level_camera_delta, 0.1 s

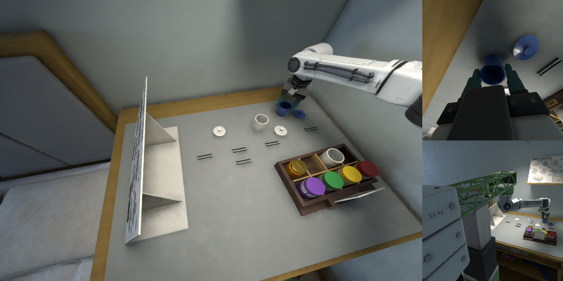R 354 482 497, -1 100 0, 87 1 -49, 55. Base. Head -12 58. Camera 539, 0 85 53, 100 0 0

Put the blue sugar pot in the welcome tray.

R500500500500500500485 B500500500
